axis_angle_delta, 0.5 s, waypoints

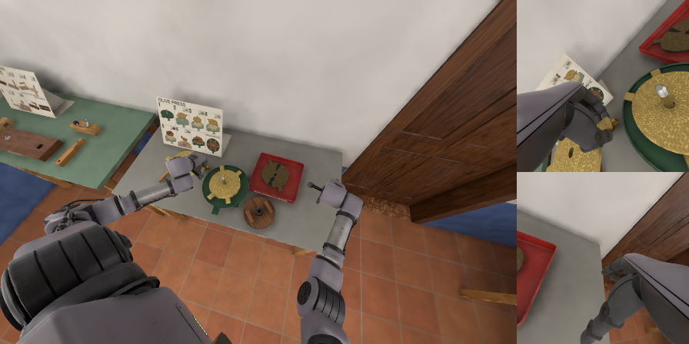R 646 11 185, 0 0 -100, 100 0 0, 96, tips 15 -12 123, 26 105 124, 5 106 125, -16 106 122, -40 102 103. L 346 550 178, -7 14 -99, -92 -39 1, 17, tips 14 -29 124, 22 -61 125, 5 -62 126, -12 -43 55, -28 -40 51. Base. Camera 209 43 948, 36 32 -88, 66 -75 0

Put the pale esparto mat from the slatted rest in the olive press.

right position: 0.0 0.0 0.0
left position: 4.9 -11.3 2.2; rotation: 0.69 0.20 0.69 2.9; gripper: 0.3; thumb: 0.8 -4.1 -2.1; index: -0.2 2.2 -0.9; middle: 0.0 2.2 -1.2; ring: 0.0 0.1 0.1; little: 0.0 -0.1 0.0
base: 0.0 0.0 0.0
